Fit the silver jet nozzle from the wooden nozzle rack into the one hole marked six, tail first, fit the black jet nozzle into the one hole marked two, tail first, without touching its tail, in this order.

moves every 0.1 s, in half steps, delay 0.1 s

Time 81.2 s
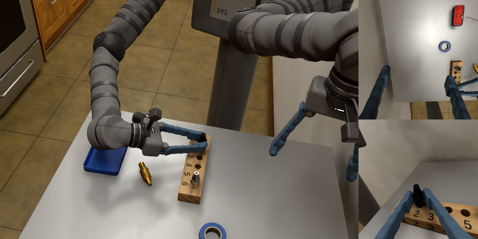C542 R528673420594526520521500402022e455646489 L569620359500600500407500537124e545593430

R500512500
R500510500
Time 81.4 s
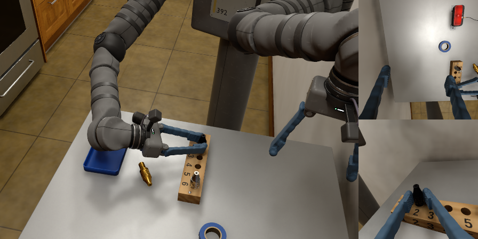C542 R528674420594526520521500402022e455646489 L569620359500600500407500537124e545593430

hold
hold
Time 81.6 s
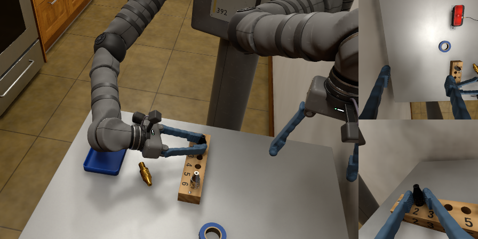C542 R528674420594526520521500402022e455647489 L569620359500600500407500537124e545593430

hold
R500502500502500500534
R500500500
hold
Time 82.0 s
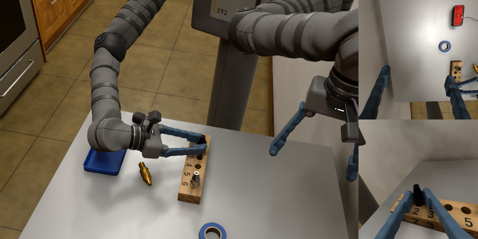C542 R528674420595526520521500402022e455647489 L569620359500600500407500537124e545593430

hold
hold
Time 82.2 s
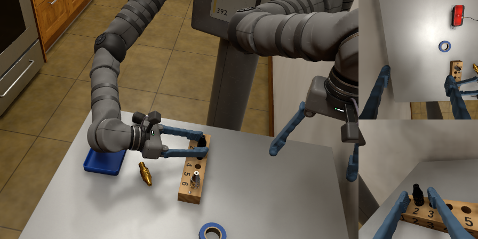C542 R528674420595526520521501402056e456647489 L569620359500600500407500537124e545593430

hold
R488484499
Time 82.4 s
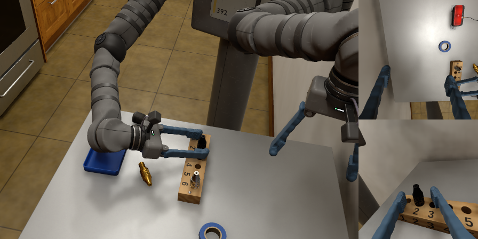C542 R528674420595526520521501402056e456647489 L569620359500600500407500537124e545593430

R476466496
R460442498
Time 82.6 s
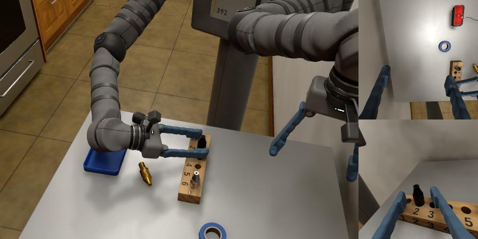C542 R527674420595526520521501402056e455647489 L569620359500600500407500537124e545593430

R450426502
R443412511
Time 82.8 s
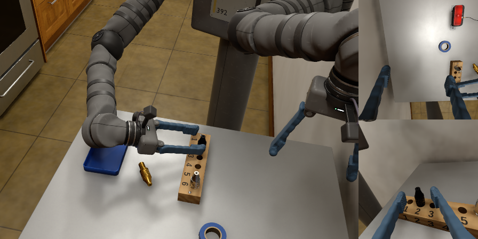C542 R524669419595526520521501402056e454645489 L569620359500600500407500537124e545593430

R442406523e452470524
R445404531
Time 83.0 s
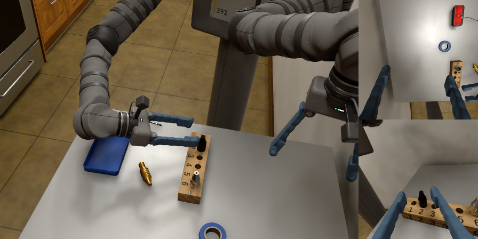C542 R519662420595526520520501402056e450642490 L569620359500600500407500537124e545593430

R451412534
R459422534
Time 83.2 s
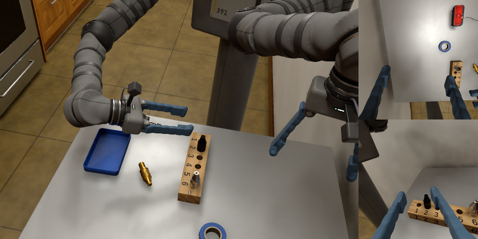C542 R515654423594526520520501402056e446639492 L569620359500600500407500537124e545593430

R466436527
R480460518
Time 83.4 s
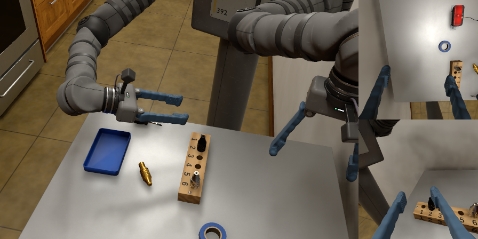C542 R512649425595526520520500402056e442637495 L569620359500600500407500537124e545593430

R489478509
hold
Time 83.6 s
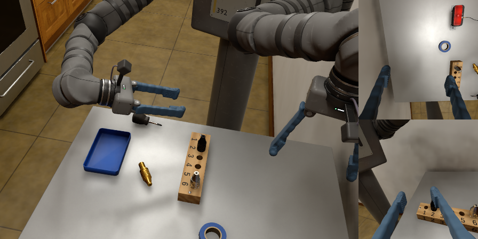C542 R509644427594526520520500402056e440636496 L569620359500600500407500537124e545593430

hold
hold
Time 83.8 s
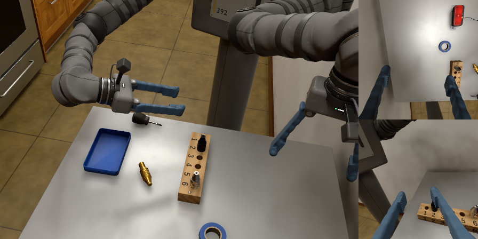C542 R509644427594526520521501402056e440636497 L569620359500600500407500537124e545593430

hold
hold
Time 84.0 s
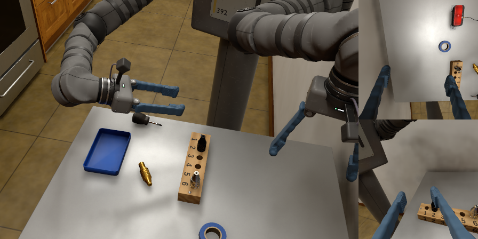C542 R509644427595526520521501402056e440636497 L569620359500600500407500537124e545593430

hold
hold
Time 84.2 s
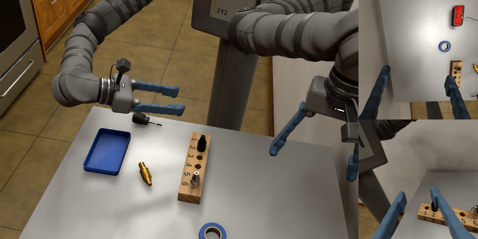C542 R509644427595526520521501402056e440636497 L569620359500600500407500537124e545593430

hold
hold
